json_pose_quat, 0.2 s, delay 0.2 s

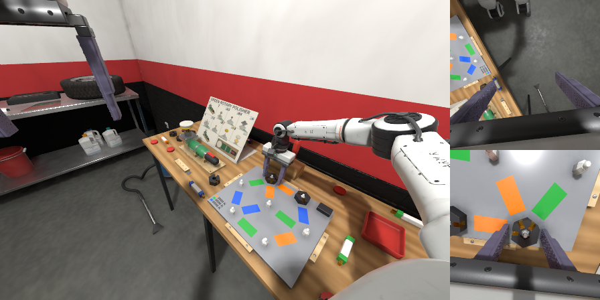R 519 -466 29, 0 0 -100, 96 28 0, 68. L 467 95 450, 0 0 -100, 0 100 0, 128. Base. Head -26 34. Camera 150 -39 545, 74 -36 -56, -43 -90 0
{"right": {"position": [0.519, -0.466, 0.029], "rotation": [0.000, -0.600, -0.800, 0.001], "gripper": 0.068}, "left": {"position": [0.467, 0.095, 0.450], "rotation": [0.001, -0.001, 1.000, 0.000], "gripper": 0.128}, "base": [0.000, 0.000, 0.000], "head": [-0.449, 0.600]}

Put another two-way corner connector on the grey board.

{"right": {"position": [0.507, -0.473, 0.067], "rotation": [0.000, -0.622, -0.783, 0.001], "gripper": 0.074}}
